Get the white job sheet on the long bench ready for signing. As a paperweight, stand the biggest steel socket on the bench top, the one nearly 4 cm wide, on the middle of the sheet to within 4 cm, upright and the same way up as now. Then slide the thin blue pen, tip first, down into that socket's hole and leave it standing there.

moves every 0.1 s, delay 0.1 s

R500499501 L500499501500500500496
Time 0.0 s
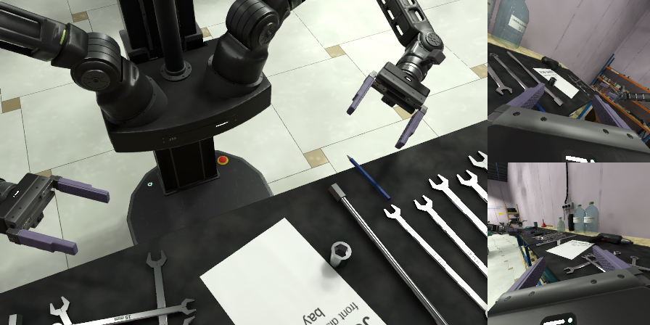C552 R431670351597507476478483404110e357617436 L564670405446507416420468550110e564640534

L497493496502499499500
L493483487504497497489
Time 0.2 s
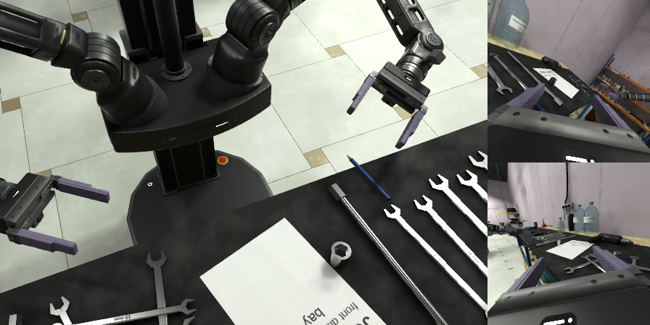C552 R431670351597507476478483404110e357617436 L564669405446508416419467549109e563639533

R499500500 L490473479507496495500
L487465472509494493492
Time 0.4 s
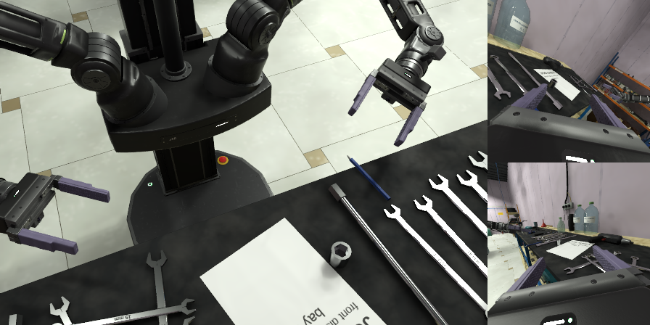C552 R431670351597507476478483404110e357617436 L562663400449515415417468545099e561631531

L484464467510493492500
L482466465511493492491
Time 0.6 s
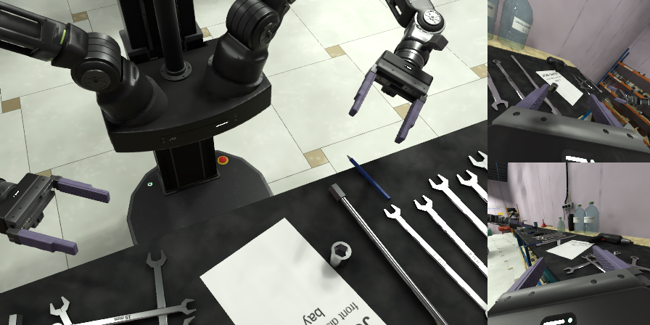C552 R431670351597507476478483404110e357617436 L559655392455525414413470538092e555620525

L482471463511493492500
L480476459512492492490
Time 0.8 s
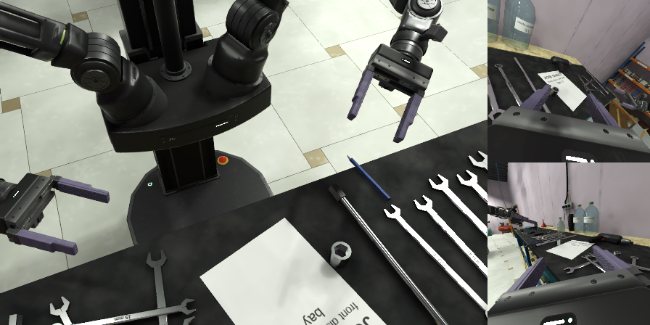C552 R431670351597507476478483404110e357617436 L555649384461535415409472530083e548610518

L479487458512491491500
L479499458512491490492
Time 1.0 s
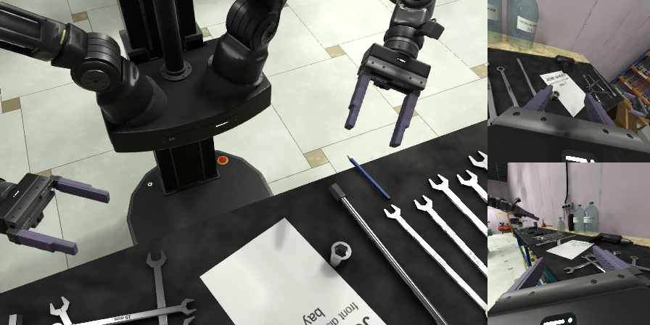C552 R431670351597507476478483404110e357617436 L551646374469546417406475522074e539601508

L482513460513491490500
L484525462513491490500
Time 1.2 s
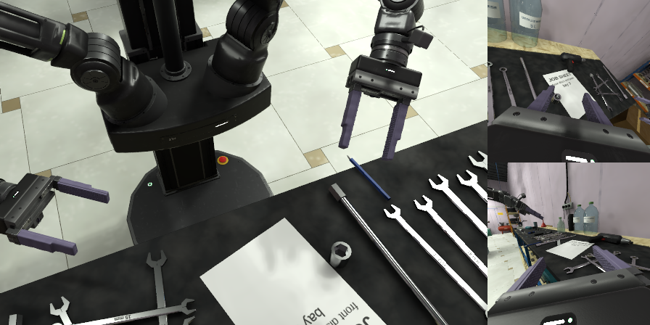C552 R431670351597507476478483404110e357617436 L547648365478556421403480513066e529596496

L487536468512491490500e450492445
L490545474512492491500
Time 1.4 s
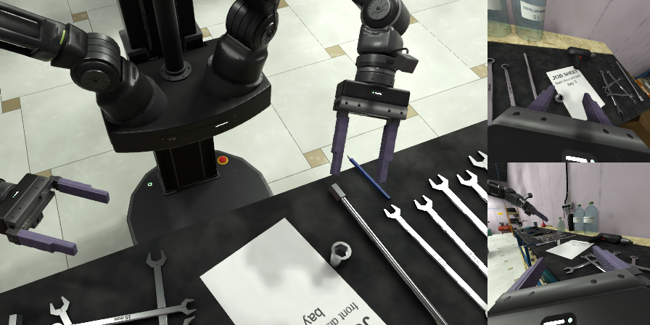C552 R431670351597507476477483404110e357617436 L544656357487566426401486505066e518594483

L494549481511493492500
L498551487509493492500
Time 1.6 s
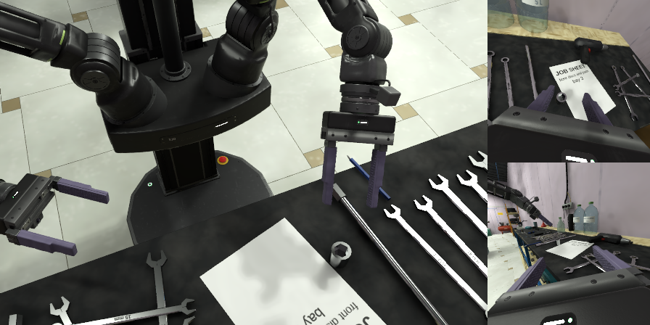C552 R431670351597507476477483404110e357617436 L542667352495573432400492498066e510595472

L500544492507494493500
L501534497506495495500
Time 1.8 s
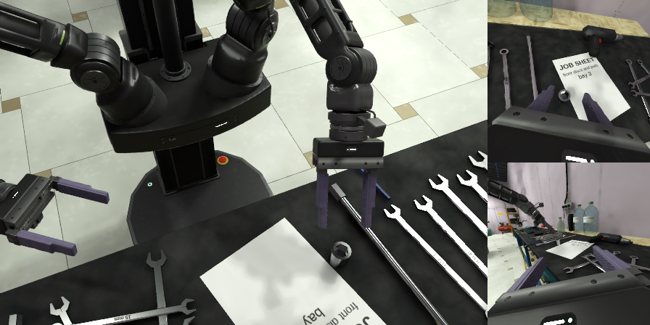C552 R431670351597507476478483404110e357617436 L542678349502577436400497493066e505598465

L501521500504497497500
hold
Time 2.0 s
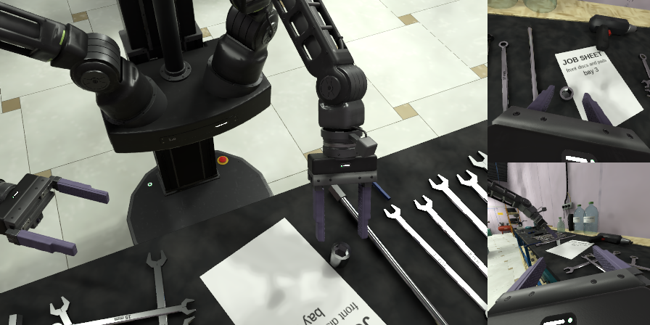C552 R431670351597507476478483404110e357617436 L542683349506579439400500491066e502599461

hold
L501499501
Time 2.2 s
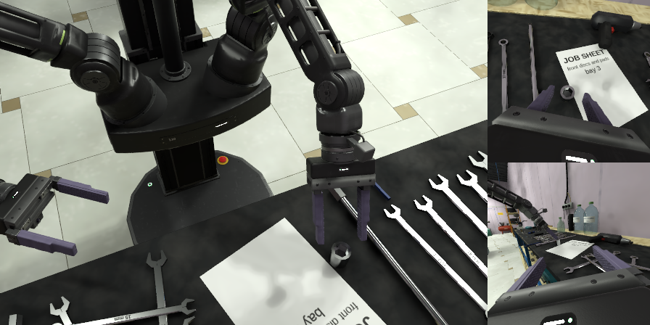C552 R431670351597507476478483404110e357617436 L542683349506579439400500491066e502599461

hold
hold
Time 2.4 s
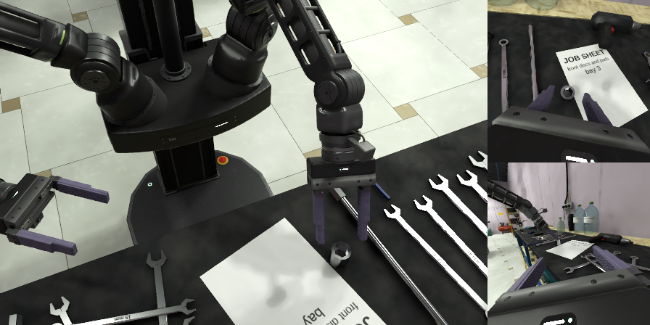C552 R431670351597507476478483404110e357617436 L542683349506579439400500491066e502599461

L501499502
hold
L501498503
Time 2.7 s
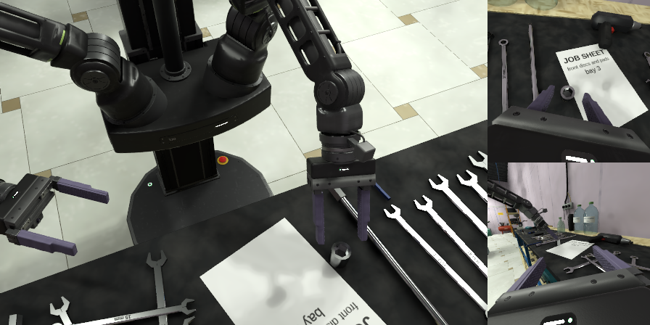C552 R431670351597507476478483404110e357617436 L542683349506579439400500491066e502599461

L501498503
hold
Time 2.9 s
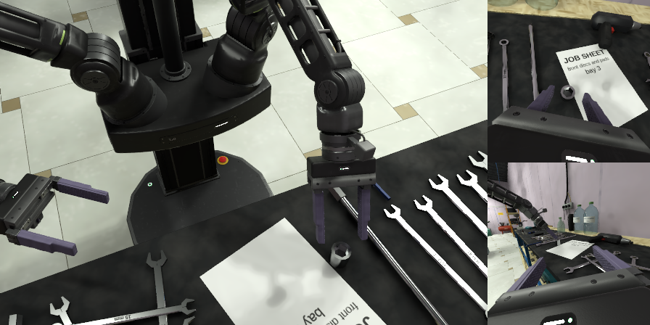C552 R431670351597507476478483404110e357617436 L542683349506579439400500491066e502599461

hold
L501511496
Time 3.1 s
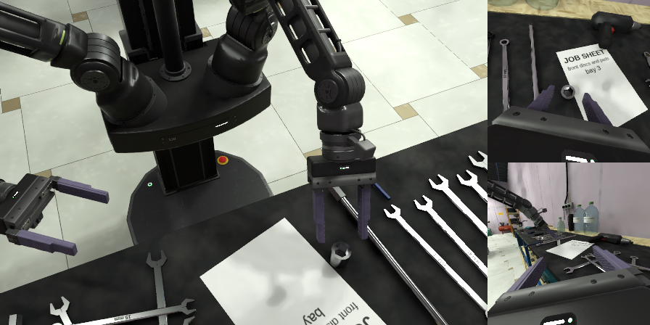C552 R431670351597507476478483404110e357617436 L542683349506579439400500491066e502599461

L502522491500500500486
L503524490
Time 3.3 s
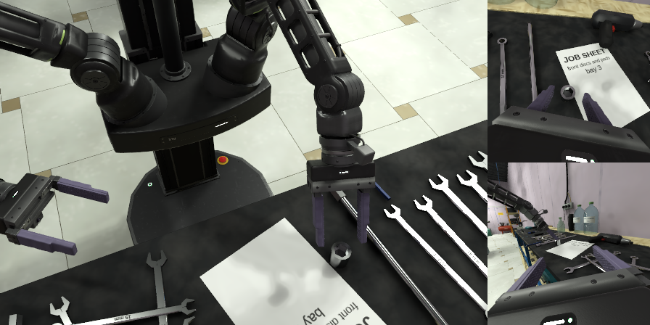C552 R431670351597507476478483404110e357617436 L543688347506579439400500491066e503601458

L502519492
L500510496
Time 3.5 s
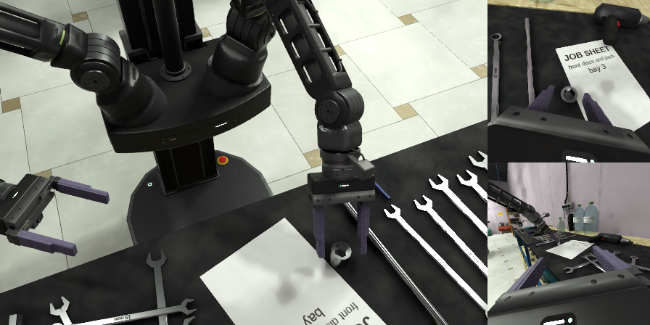C552 R431670351597507476478483404110e357617436 L543693345506579439400500491064e504603455

L500502499
hold
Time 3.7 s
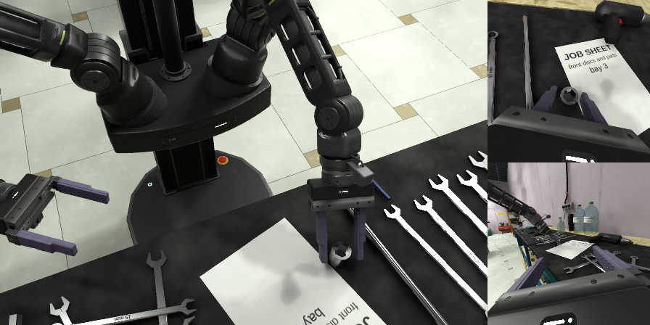C552 R431670351597507476478483404110e357617436 L543694344506579439400500491052e504603454

L501499502500500500460
L501500502500500500460
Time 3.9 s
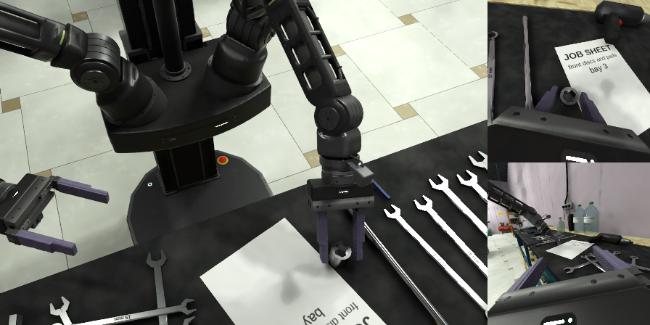C552 R431670351597507476478483404110e357617436 L543694344506579439400500491044e504603454

L501499501500500500460
L501499501500500500463
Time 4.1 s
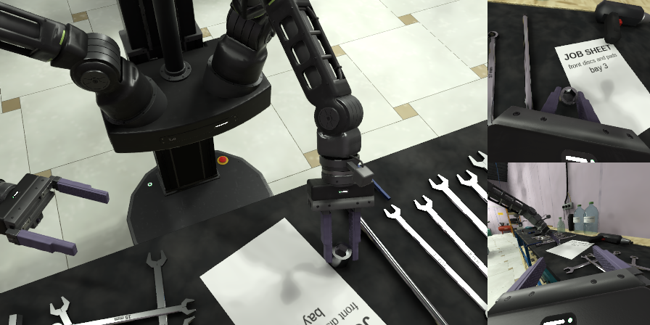C552 R431670351597507476478483404110e357617436 L543694344506579439400500491037e504603454

hold
hold
L497488500
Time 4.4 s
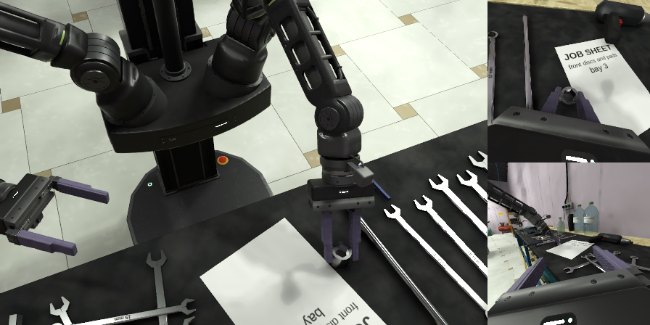C552 R431670351597507476478483404110e357617436 L543694344506579439400500491037e504603454

L493477497500502500500
L485474488500503500500
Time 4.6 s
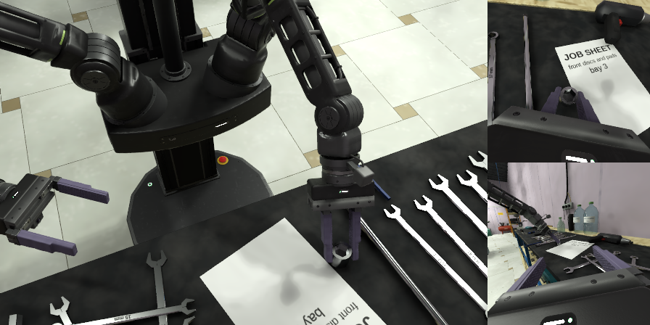C552 R431670351597507476478483404110e357617436 L542690344506579439400500491037e503603455

L477476479500504500500
L470483473499505500500
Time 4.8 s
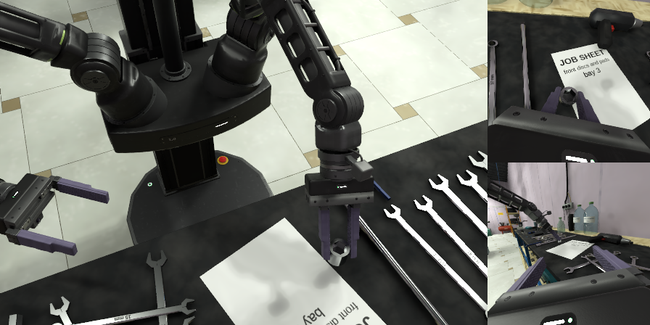C552 R431670351597507476478483404110e357617436 L538685340504580440400500494037e500604453

L467492471499506500500
L468502471499506501500
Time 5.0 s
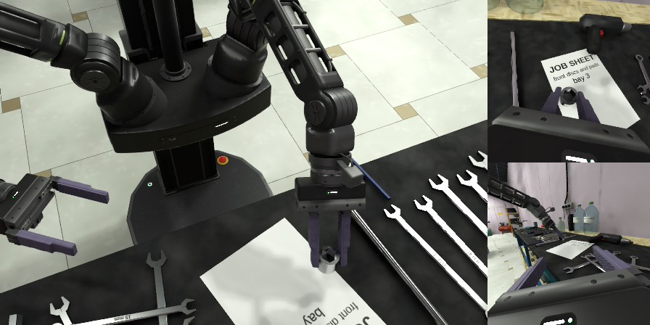C552 R431670351597507476478483404110e357617436 L531682333501579439400500498037e497607449

L471510475499505501500
L480514483499505500500
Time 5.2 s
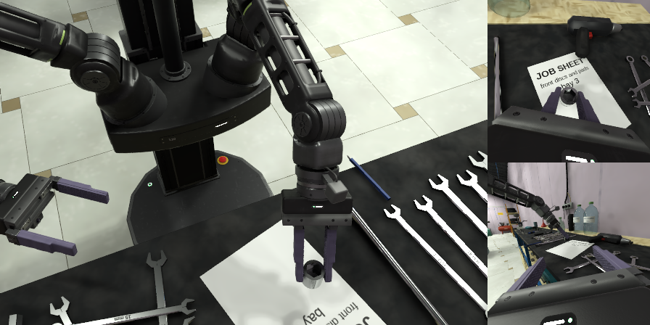C552 R431670351597507476478483404110e357617436 L524684326498580439400500503037e496611444

L490514492499504500500
L497508498
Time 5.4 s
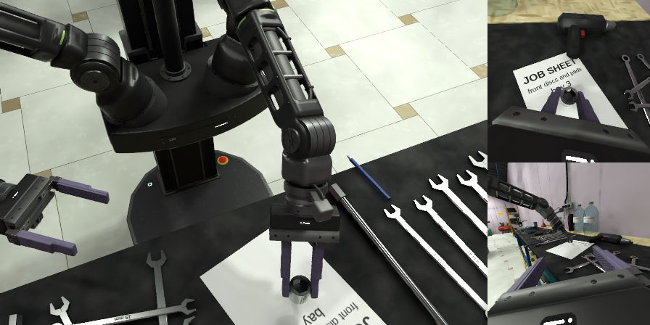C552 R431670351597507476478483404110e357617436 L520687323497579439400500506037e497613442

L500502501
hold
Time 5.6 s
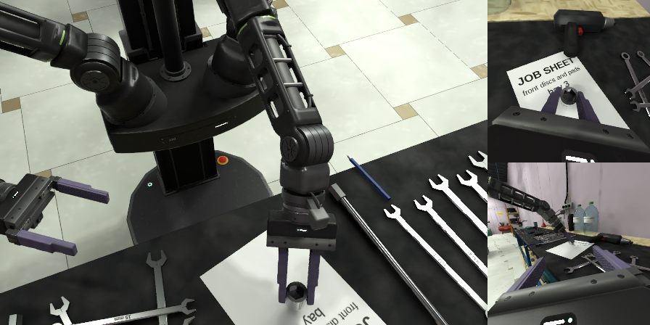C552 R431670351597507476478483404110e357617436 L520689322496579439400500507037e497613442

hold
L501508502
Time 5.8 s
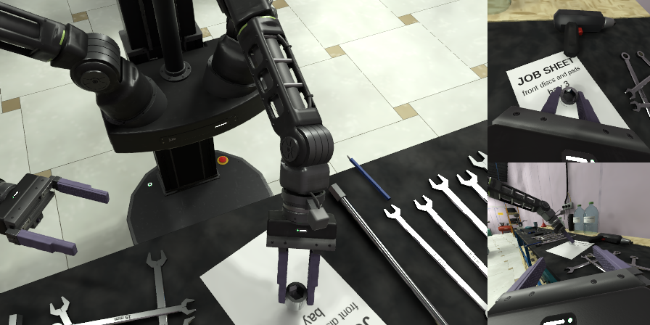C552 R431670351597507476478483404110e357617436 L520689322496579439400500507037e497613442

L501516502500500500530
L501512501
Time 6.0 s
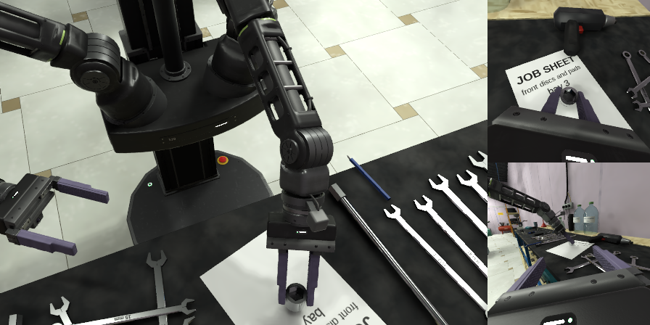C552 R431670351597507476478483404110e357617436 L520693323496579439400500507037e497614441

hold
hold
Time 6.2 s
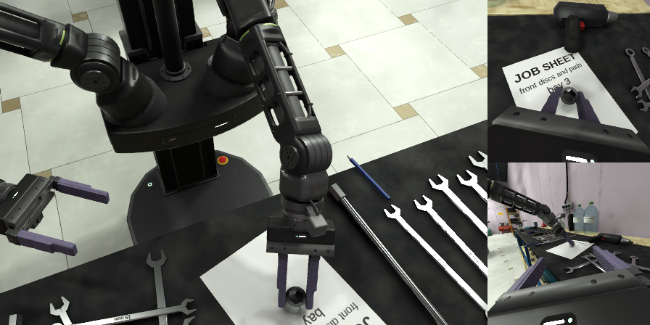C552 R431670351597507476478483404110e357617436 L520694322496579439400500507043e497614441

hold
hold
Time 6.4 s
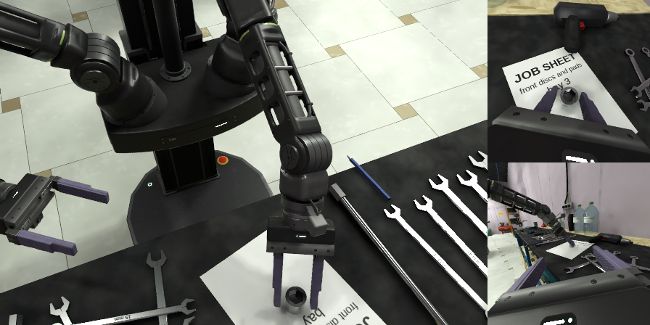C552 R431670351597507476478483404110e357617436 L520693322496579439400500507061e497614441

hold
hold
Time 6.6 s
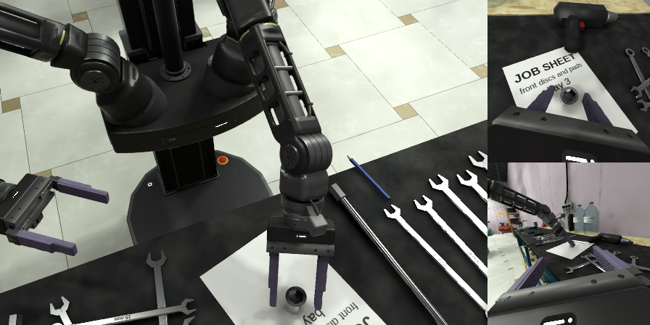C552 R431670351597507476478483404110e357617436 L520693322496579439400500507067e497614441

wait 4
L500500501
hold
L500499501
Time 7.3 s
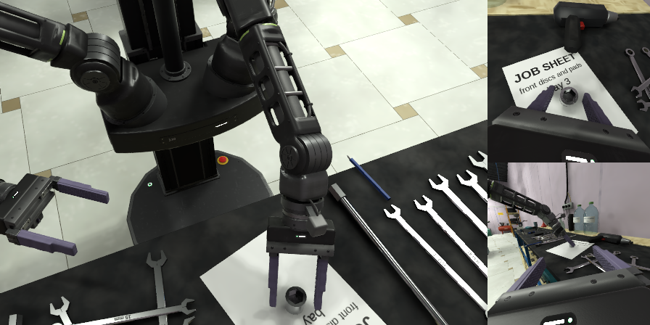C552 R431670351597507476478483404110e357617436 L520694322496579439400500507067e497614441

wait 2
L504488507
L508477515501500500500
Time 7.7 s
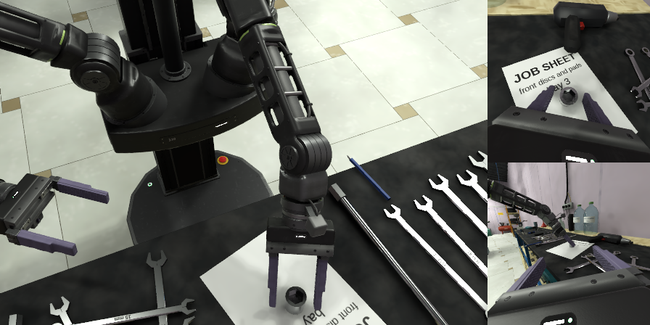C552 R431670351597507476478483404110e357617436 L520693323496579439400500507067e497613442

L516474525504497501500
L525477533507494503496
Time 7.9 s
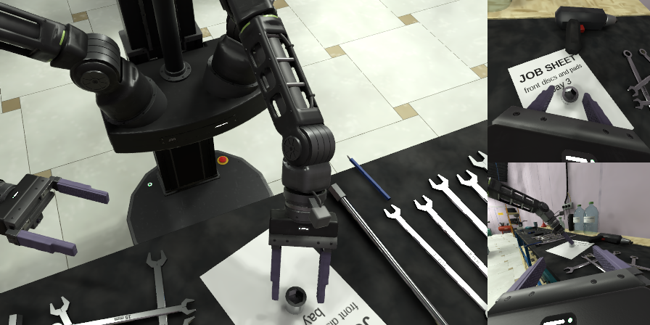C552 R431670351597507476478483404110e357617436 L522687327496580440400500506067e498609446

L531481537509492504500
L535487540511491504489
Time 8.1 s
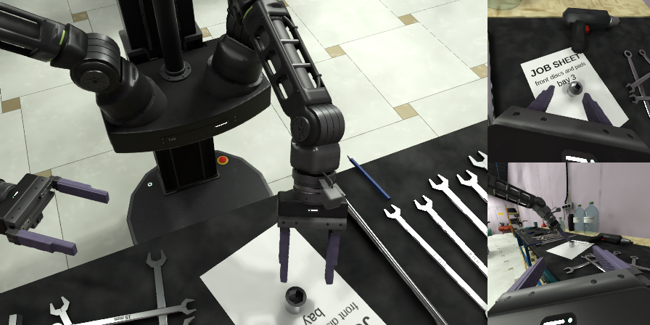C552 R431670351597507476478483404110e357617436 L528683334497583444400497501067e499606449

L537492540512491504500
L538495540511491503486
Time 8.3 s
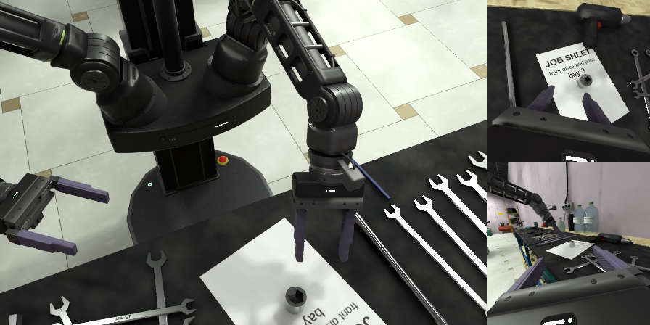C552 R431670351597507476478483404110e357617436 L535680343498587451400494494058e501605451

L538498540511490503500e506498502
L538500540511490503492
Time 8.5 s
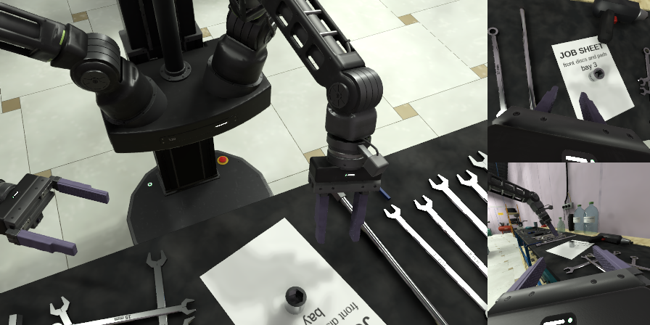C552 R431670351597507476478483404110e357617436 L543679352498591458401492486049e502604453

L539503539511490502500
L539504539511490501492
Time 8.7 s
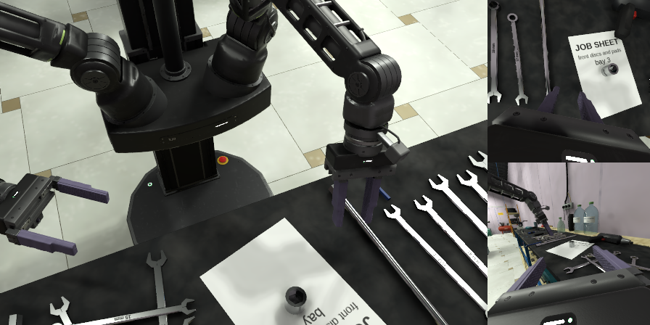C552 R431670351597507476478483404110e357617436 L551680360499594465403491478040e504604453

L538506538512489501500
L536508536513488501500
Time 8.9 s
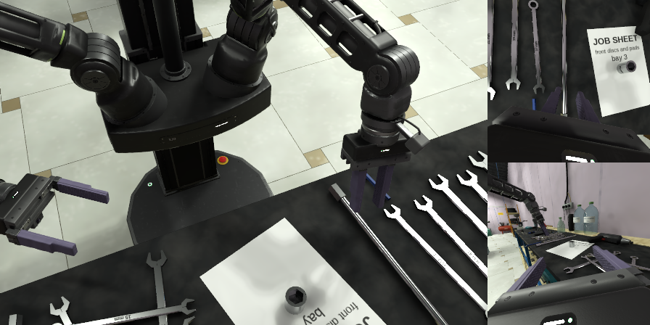C552 R431670351597507476478483404110e357617436 L559681369501596473405492470033e507604452

L530510531512488501500
L522510524512488500500
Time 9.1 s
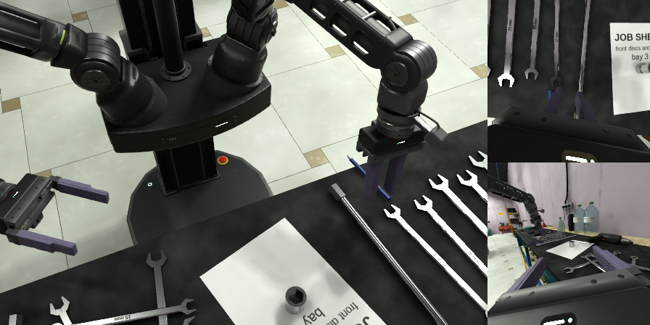C552 R431670351597507476478483404110e357617436 L567683377501598482408494460033e509607449

L514508515510490499500
L506506508507493499500
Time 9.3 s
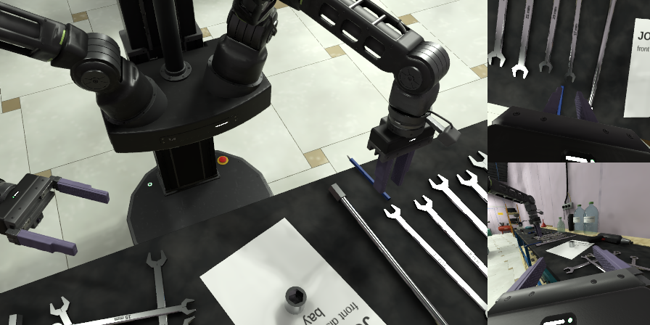C552 R431670351597507476478483404110e357617436 L571685381502600491412498452033e510609446

L502503504
hold
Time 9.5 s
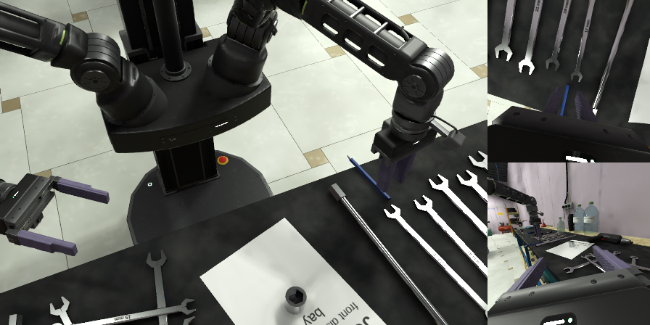C552 R431670351597507476478483404110e357617436 L571686382503600496415500448033e510610445

L501499501500500500500
hold
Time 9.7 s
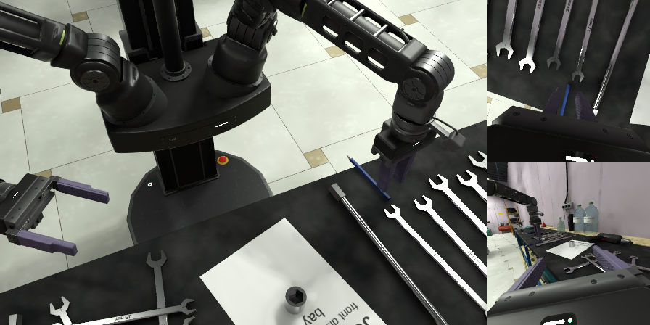C552 R431670351597507476478483404110e357617436 L572686382503600496415500448033e510611444

hold
L500513500
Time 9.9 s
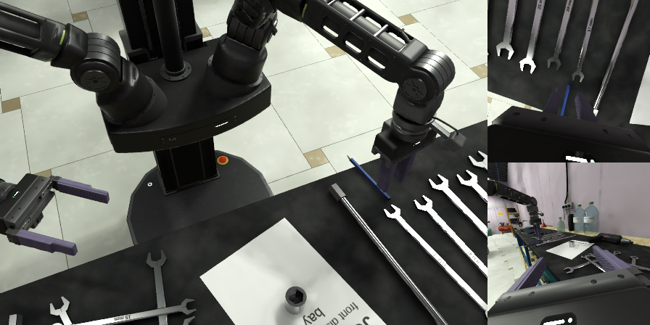C552 R431670351597507476478483404110e357617436 L572686382503600496415500448033e510611444

L501526500500500500489
L501527500
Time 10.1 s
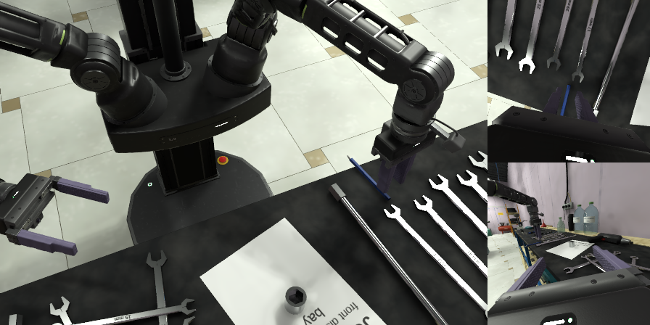C552 R431670351597507476478483404110e357617436 L572690382503600496415500448033e510612443

L501521500
L500512501
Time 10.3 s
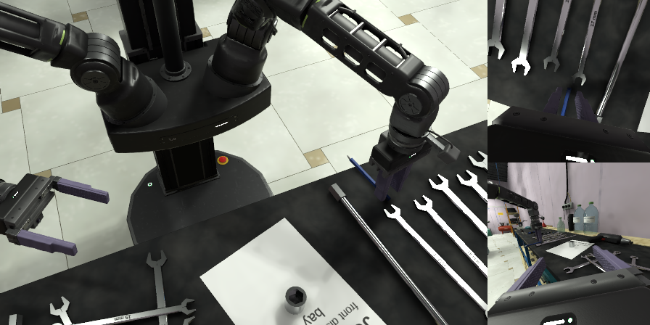C552 R431670351597507476478483404110e357617436 L572696382503600496415500448025e510613442

L500503502
hold
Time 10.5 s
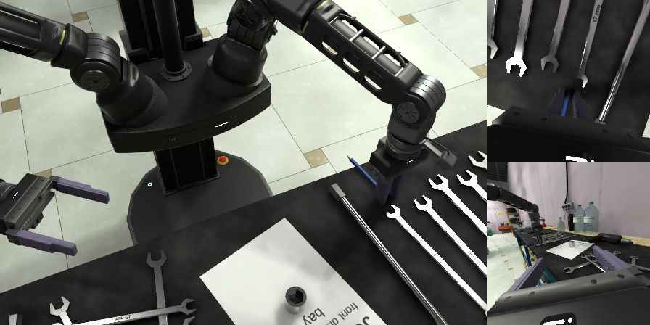C552 R431670351597507476478483404110e357617436 L572698382503600496415500448021e510613442

L501499501499500500486
hold
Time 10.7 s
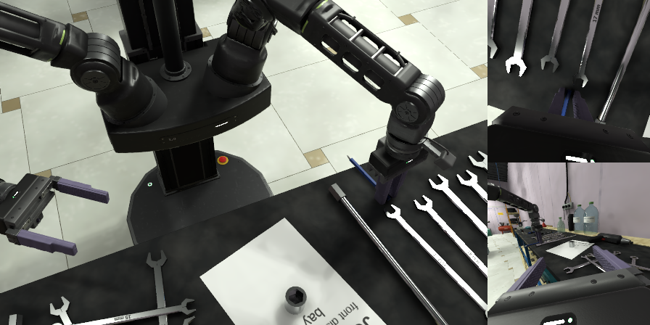C552 R431670351597507476478483404110e357617436 L572698382503600496415500448018e510613442

hold
hold
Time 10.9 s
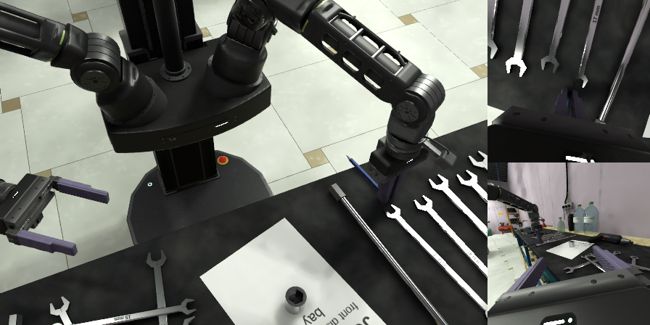C552 R431670351597507476478483404110e357617436 L572698382503600495415500448009e510613442

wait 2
L499489500498502501500
L497478497495504502500
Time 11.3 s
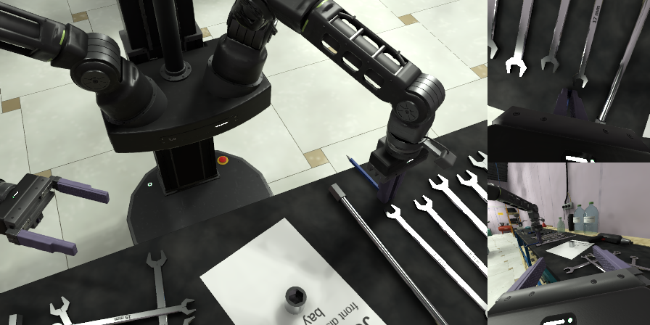C552 R431670351597507476478483404110e357617436 L572698382503600495414500448009e510612443

L493473494491506504500
L490474490487508505500
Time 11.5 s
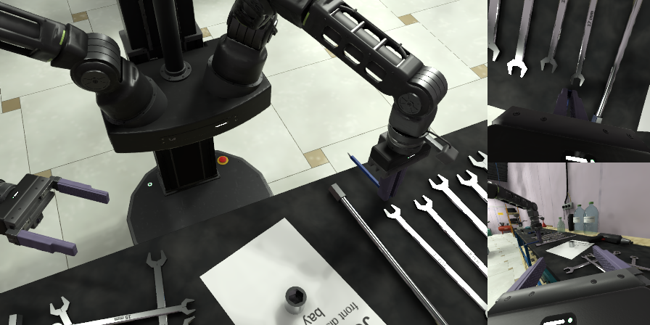C552 R431670351597507476478483404110e357617436 L571692380501599490413496452009e511609447

L488474486485510506500
L485474484485510505500
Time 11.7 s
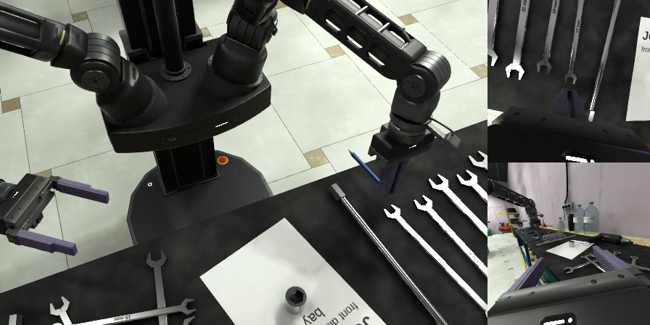C552 R431670351597507476478483404110e357617436 L568686377496598479410487459009e513605452

L483475482484509504500
L480475480484509504500
